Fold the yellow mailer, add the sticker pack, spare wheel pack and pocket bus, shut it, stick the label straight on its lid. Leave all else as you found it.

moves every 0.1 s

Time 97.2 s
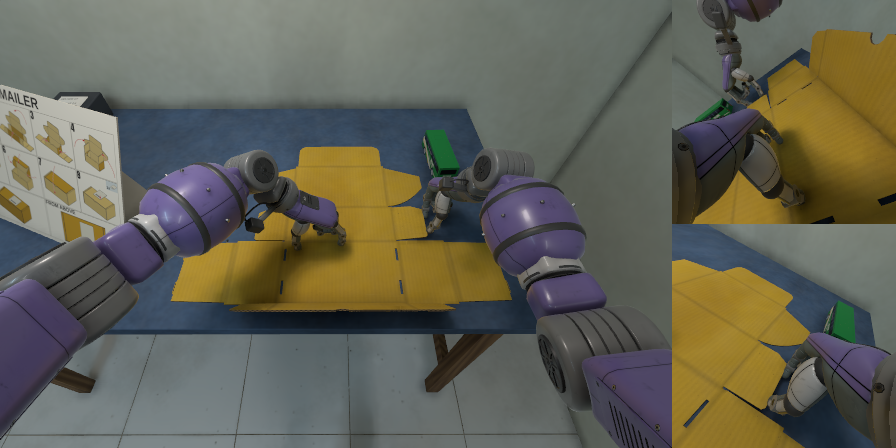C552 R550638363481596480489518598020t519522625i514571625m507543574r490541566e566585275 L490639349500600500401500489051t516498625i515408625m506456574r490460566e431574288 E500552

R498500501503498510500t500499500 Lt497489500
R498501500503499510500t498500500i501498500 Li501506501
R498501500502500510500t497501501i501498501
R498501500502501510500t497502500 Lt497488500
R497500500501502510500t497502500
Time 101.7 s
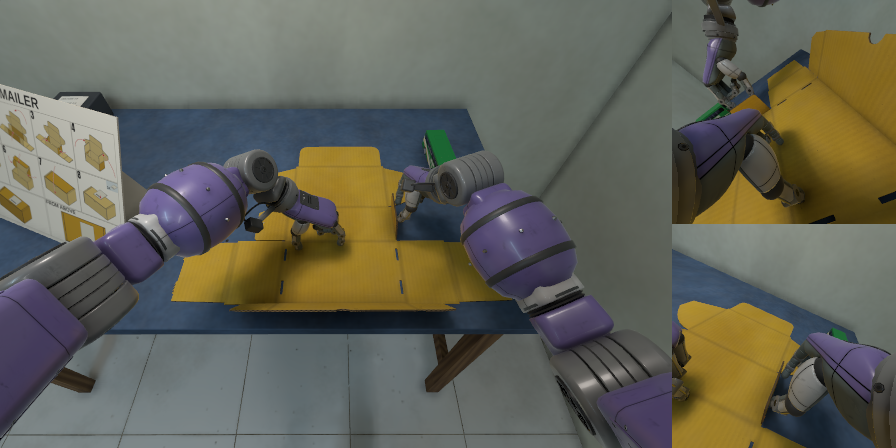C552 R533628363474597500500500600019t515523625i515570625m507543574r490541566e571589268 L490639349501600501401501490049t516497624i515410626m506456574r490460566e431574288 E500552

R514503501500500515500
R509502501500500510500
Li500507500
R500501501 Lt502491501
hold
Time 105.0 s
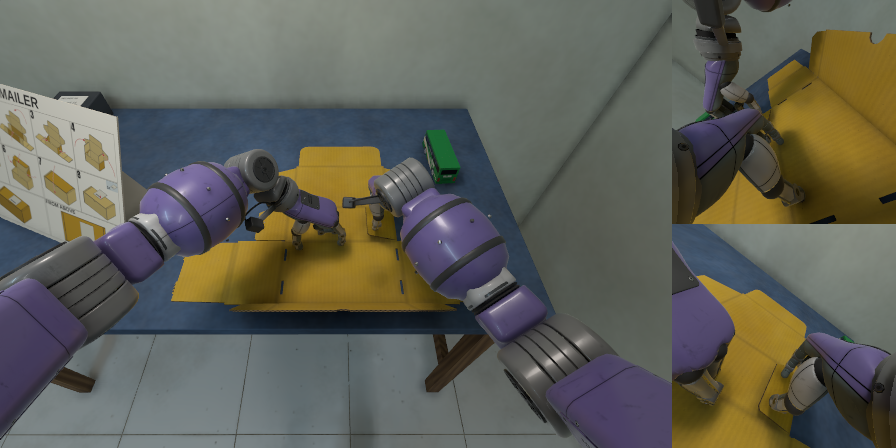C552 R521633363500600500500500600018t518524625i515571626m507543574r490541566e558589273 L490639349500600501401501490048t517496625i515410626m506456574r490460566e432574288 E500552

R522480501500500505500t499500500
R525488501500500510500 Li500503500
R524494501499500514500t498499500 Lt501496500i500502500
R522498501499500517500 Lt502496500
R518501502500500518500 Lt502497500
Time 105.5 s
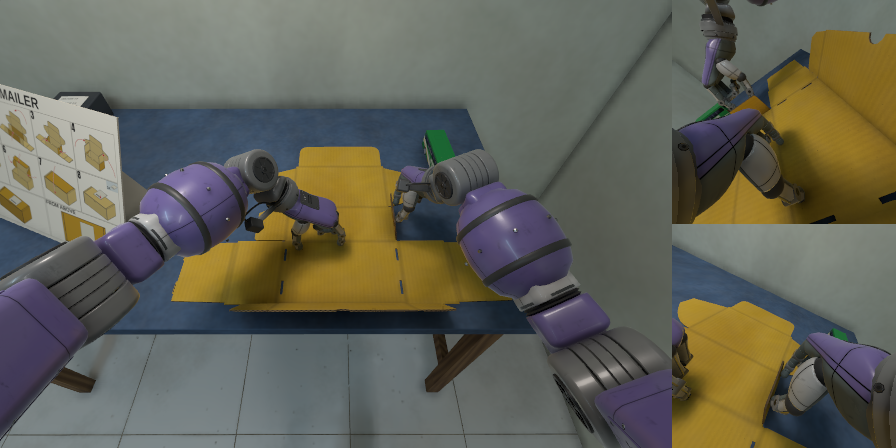C552 R532628363479598500500500600018t515524625i516571626m507543574r490541566e570589269 L490639349500600501401500490048t517496625i515410626m506456574r490460566e432574288 E500552

R516504501500500517500
R515503501500500516500 Li500501500
R513496499500500511500
R510489498
R505492498
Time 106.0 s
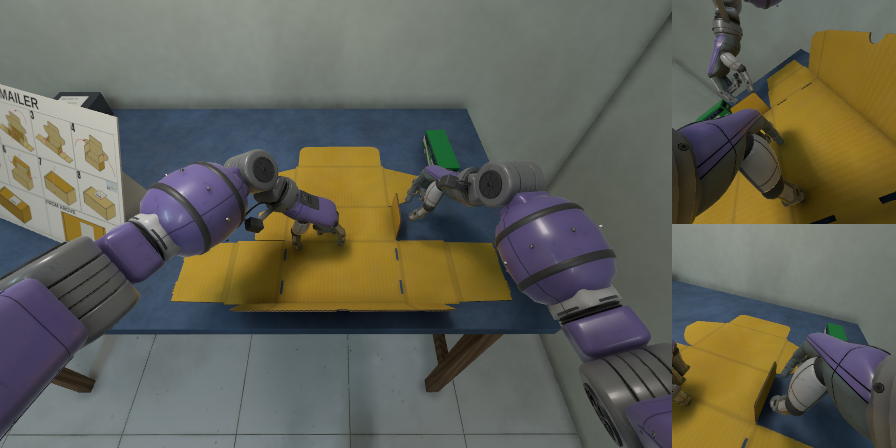C552 R539625362458591501500499600019t515523625i516571626m507543574r490541566e576588265 L490639349500600501401500490048t517497624i515410625m506456574r490460566e432574288 E500552

hold
Lt501498500
Li500501500
R500499500500500499500t500498500i500502500
R501491493500500492500t500492500i500507500
R502483485500500484500t500487500i500512500 Li500500501
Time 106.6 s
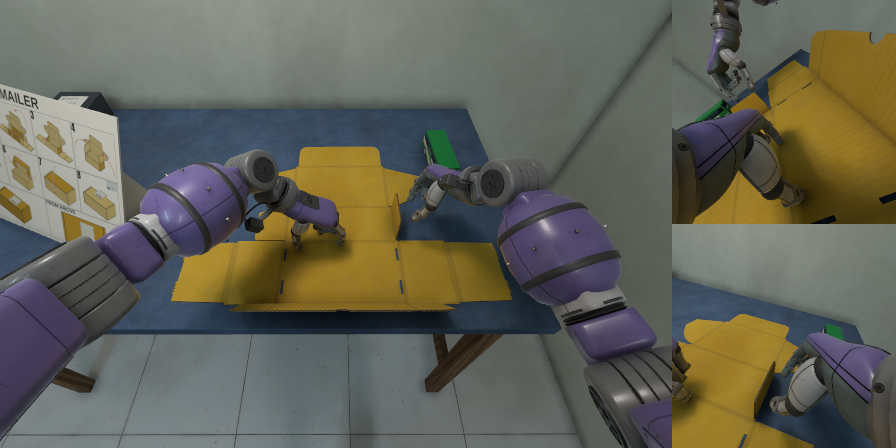C552 R539623360463593501500500600023t515521625i516573626m507543574r490541566e577588264 L490639349500600501401501490049t517497624i515410625m506456574r490460566e432574288 E500552

R501478481500500481500t500487500i500512500 Li500500501
R502477481499500481500
R502479481499500481500 Li500500499
R502480478499501483500 Lt502499501
R502486467496503490500 Li500499500
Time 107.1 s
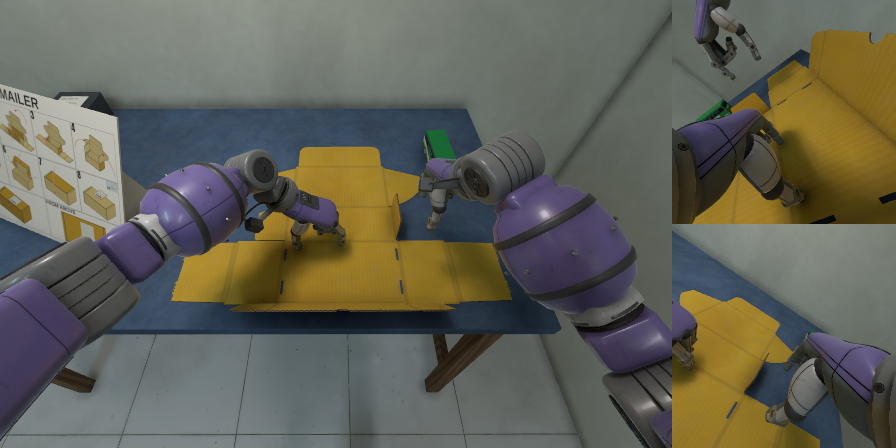C552 R542611349497600501501499600041t515508625i515585626m507543574r490541566e581587263 L490639349500600501401500490049t517497624i515410625m506456574r490460566e432574288 E500552

R503492456494506497500 Lt501499501i500499500
R504495452493507499500
R504496451493508500500e511503480
R503496451493508501500
R502497455494509501500
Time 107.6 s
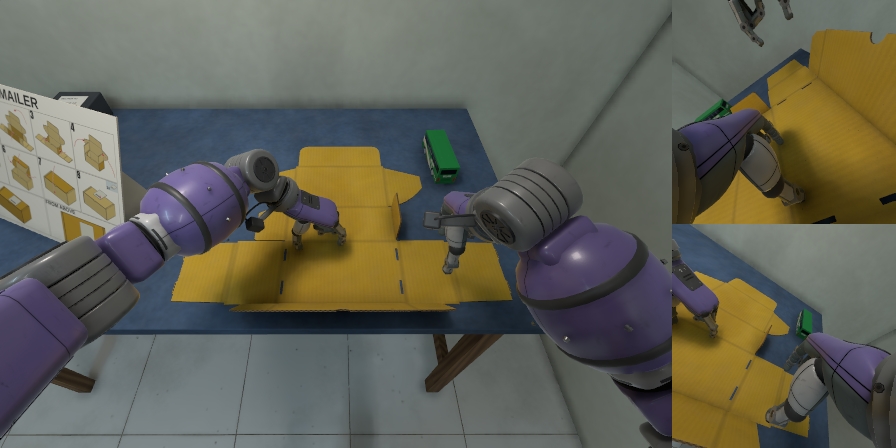C552 R543608325498600492513508599042t515508625i515585626m507543574r490541566e587589252 L490639349500600501401500490048t517497625i515410625m506456574r490460566e432574288 E500552

R500500468497513501500
R498504481501516502500 Lt501500500
R496506486504518503500 Li499498501
R496506487505518502500
R496506487505518502500
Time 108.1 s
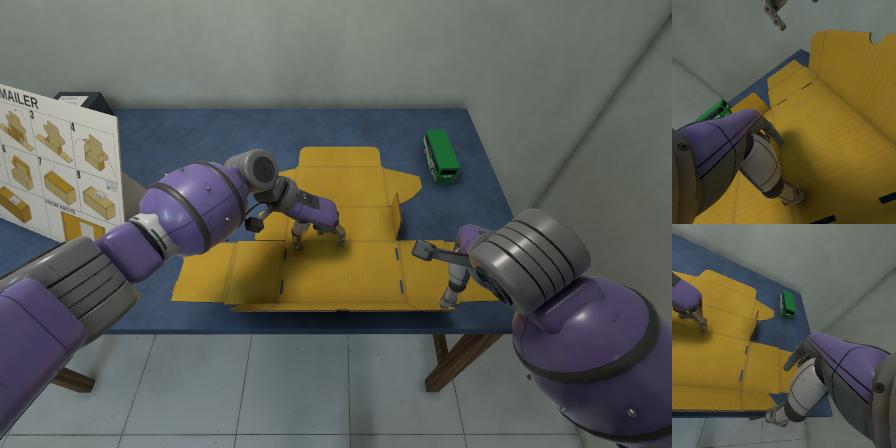C552 R542608310492600495540508592042t515508625i515585626m507543574r490541566e583594242 L490639349500600501401500490048t517496625i515410626m506456574r490460566e431574288 E500552

R497506488504518502500
R497506488504518502500
R497506488505519502500 Lt502501499i500497499
R497506489505519502500
R497506489505518502500e480508482
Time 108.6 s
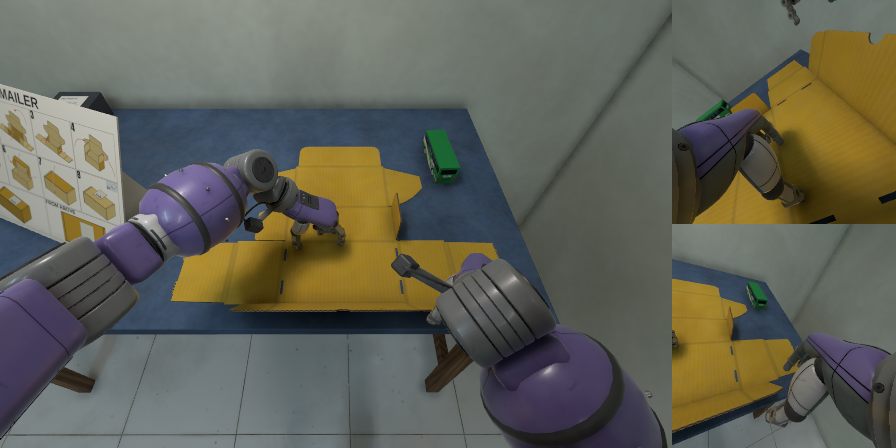C552 R540611303488599510571502570042t515508625i515585626m507543574r490541566e575599233 L490639349501600501401501490049t517497624i515410625m506456574r490460566e431574288 E500552

R497505489505517502500e472510477
R497505489505518502500e470509477 Lt501501501
R498505490505519502500
R498505491505518502500 Li500497500
R498505490505518502500 Lt501502500
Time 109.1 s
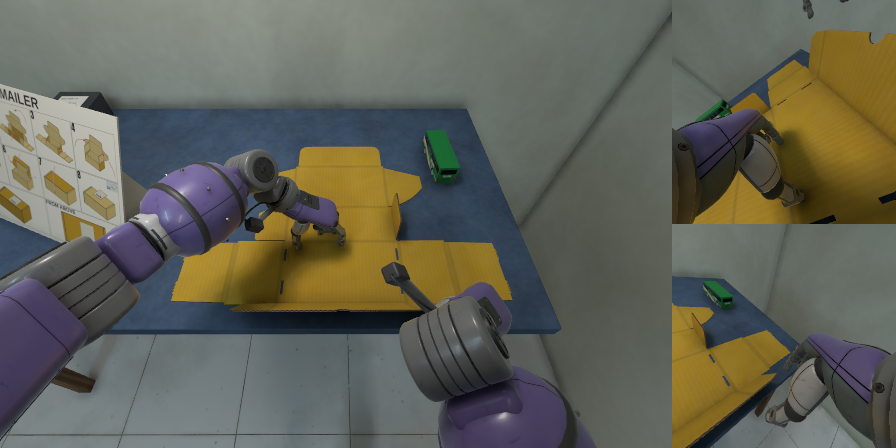C552 R539614297489597524591500542042t515508625i515585626m507543574r490541566e562603222 L490639349500600501401500490049t517497624i515410625m506456574r490460566e432574288 E500552

R498508491504517502500
R499520497503511501500 Lt501502500
R499533503501504500500e502498488
R499539507500501500500e505498492
R499538510e502499497 Li500496499
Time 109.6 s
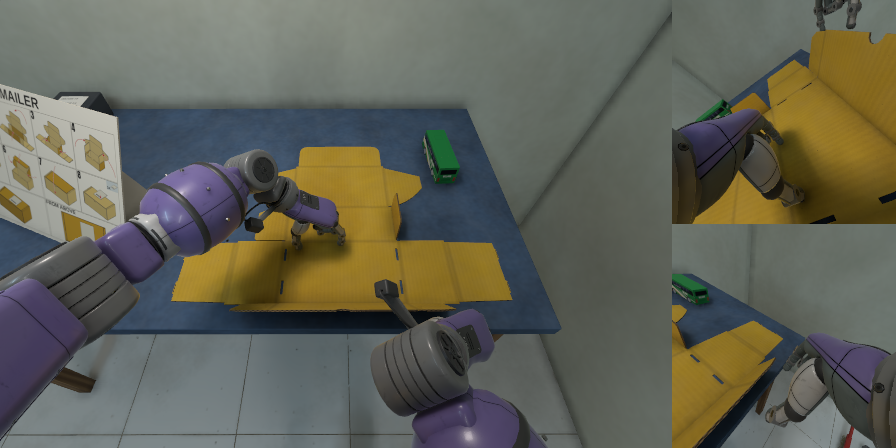C552 R538627296492595530597500526042t515508625i515585626m507543574r490541566e558603216 L490639349500600501401501490049t517497624i515410626m506456574r490460566e431574288 E500552

R498526518e497502508
R496514527e492504520
R495507532e490504526 Lt501503500i500496500
R495505531e491503526
R497503528500499500500e495501523
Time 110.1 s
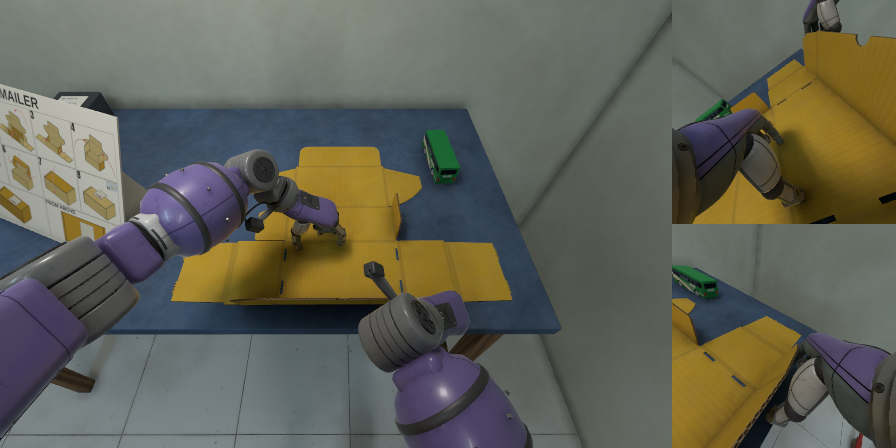C552 R537635310493595530597500526042t515508625i515585626m507543574r490541566e554604226 L490639349500600501401500490049t517497624i515410625m506456574r490460566e432574288 E500552

R499499523500496500500i499500500
R499496516499491500500 L498512497
R499495511498486500500
R498492508497484499500i501500500
R497489507495484497500t500505500i501494500r500500499
